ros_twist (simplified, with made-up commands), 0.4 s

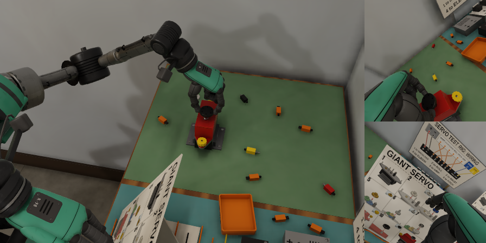R 486 -104 1053, 0 0 -100, 100 0 0, 96, tips 15 -12 123, 21 106 124, 4 106 125, -13 107 122, -28 104 102. L 621 367 926, 0 -1 -100, -100 -2 0, 18, tips 16 -24 124, 15 -68 125, 7 -45 63, -10 -42 56, -22 -42 51. Base. Camera 727 -358 1645, -16 67 -72, 98 22 -1

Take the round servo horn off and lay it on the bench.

right_twist: {linear: {x: 0.000, y: 0.000, z: 0.000}, angular: {x: 0.00, y: 0.00, z: 0.00}}
right_gripper: {position: 0.096}
right_thumb: {thumb_x: 0.000, thumb_y: 0.000, thumb_z: 0.000}
right_index: {index_x: 0.000, index_y: 0.000, index_z: 0.000}
right_middle: {middle_x: 0.000, middle_y: 0.000, middle_z: 0.000}
right_ring: {ring_x: 0.000, ring_y: 0.000, ring_z: 0.000}
right_little: {little_x: 0.000, little_y: 0.000, little_z: 0.000}
left_twist: {linear: {x: 0.018, y: -0.029, z: 0.040}, angular: {x: 0.00, y: 0.00, z: 0.00}}
left_gripper: {position: 0.002}
left_thumb: {thumb_x: 0.000, thumb_y: 0.000, thumb_z: 0.000}
left_index: {index_x: 0.000, index_y: 0.000, index_z: 0.000}
left_middle: {middle_x: 0.000, middle_y: 0.000, middle_z: 0.000}
left_ring: {ring_x: 0.000, ring_y: 0.000, ring_z: 0.000}
left_little: {little_x: 0.000, little_y: 0.000, little_z: 0.000}
cmd_vel: {linear: {x: 0.000, y: 0.000}, angular: {z: 0.000}}
